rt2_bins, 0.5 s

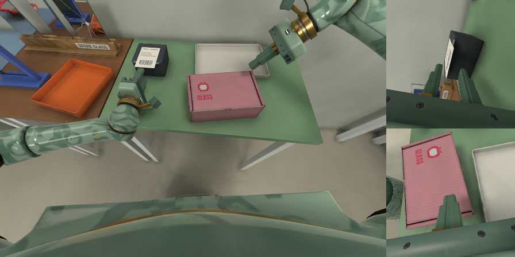R 562 -216 134, -1 64 -77, 100 1 -1, 0. L 588 160 78, 99 -13 -9, -8 2 -100, 30. Base. Camera 191 -3 452, 43 -2 -90, -5 -100 0

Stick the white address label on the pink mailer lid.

0 128 128 128 128 128 128 255 153 127 127 128 128 125 185 128 128 128
